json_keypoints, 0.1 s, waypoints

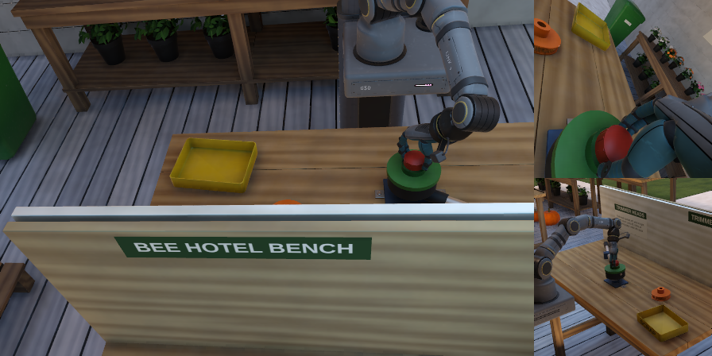R 512 46 122, 0 0 -100, -74 -67 0, 42, tips 13 10 105, 18 65 106, 3 64 105. Base. Camera 1263 -109 918, -65 -16 -74, -9 99 -13
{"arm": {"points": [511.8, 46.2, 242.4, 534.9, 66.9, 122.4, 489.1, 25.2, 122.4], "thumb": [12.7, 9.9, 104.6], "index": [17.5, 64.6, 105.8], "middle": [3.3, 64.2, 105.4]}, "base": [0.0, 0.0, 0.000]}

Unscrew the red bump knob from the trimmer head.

{"arm": {"points": [512.2, 47.2, 242.7, 517.9, 68.6, 122.7, 507.0, 25.5, 122.7], "thumb": [13.7, 25.7, 102.6], "index": [17.6, 56.7, 104.2], "middle": [3.3, 59.0, 104.0]}, "base": [0.1, 0.3, 0.000]}
